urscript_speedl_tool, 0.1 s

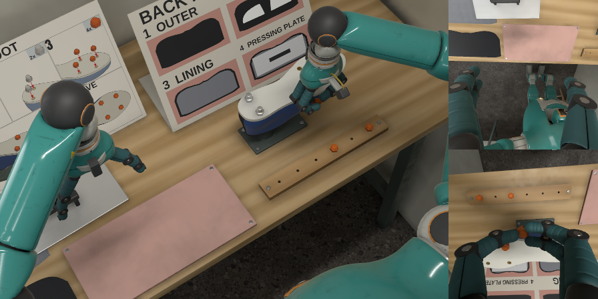R 148 1207 845, -1 100 -1, -85 -1 -53, 7, tips 0 -15 130, 12 10 131, -12 9 131. L -246 1029 560, 0 100 0, 86 0 52, 126, tips 0 75 145, 12 -74 147, -12 -74 147. Base. Camera 1386, -3 85 52, 100 4 0

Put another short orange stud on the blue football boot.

speedl(in_tool([-0.176, -0.110, -0.009, -0.01, -0.01, -1.75]), a=5) # right
rq_move(255) # right
set_thumb([0.000, 0.000, 0.000]) # right
set_index([0.000, 0.000, 0.000]) # right
set_middle([0.000, 0.000, 0.000]) # right
speedl(in_tool([0.000, 0.000, 0.000, 0.00, 0.00, 0.00]), a=5) # left
rq_move(0) # left
set_thumb([0.000, 0.000, 0.000]) # left
set_index([0.000, 0.000, 0.000]) # left
set_middle([0.000, 0.000, 0.000]) # left
set_base([0.000, 0.000, 0.00])
